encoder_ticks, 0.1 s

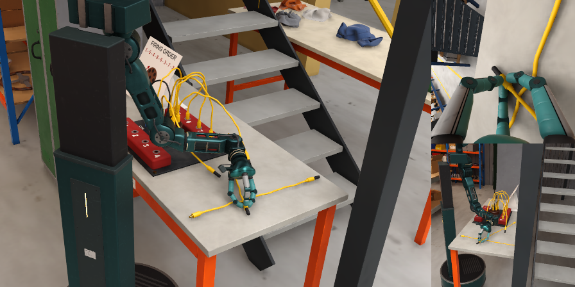R joints 61 16 70 -86 -82 -87, 93 -464 878, -57 -42 -71, 57 41 -71, 9, tips 0 -8 147, 13 8 151, -14 8 151. Torso joints 727. Base. Camera -1319 -901 1952, 81 32 -50, 40 -91 6
2746,2228,2850,1075,1112,1061,9,0,-8,147,13,8,151,-14,8,151,727,0,0,2048

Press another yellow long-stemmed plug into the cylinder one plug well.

2762,2236,2838,1069,1122,1062,0,0,-4,145,-6,-3,139,5,-3,139,727,0,0,2048
